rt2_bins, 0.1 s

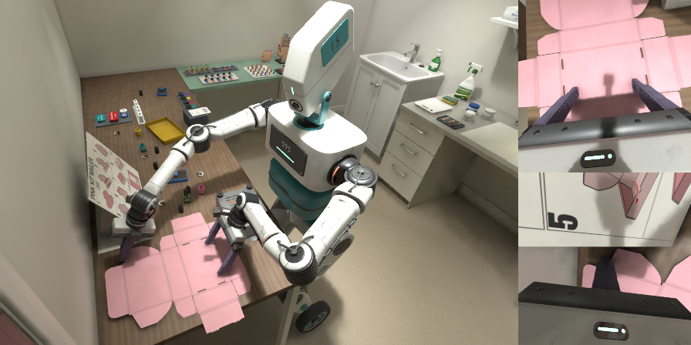R 719 -116 25, 43 -5 -90, -90 9 -44, 0. L 435 32 19, 47 -5 -88, -10 -100 0, 128. Base. Camera 675 641 953, -43 -64 -64, -85 52 5

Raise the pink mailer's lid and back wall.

0 126 128 135 129 129 127 255 128 128 128 128 128 128 0 128 128 128
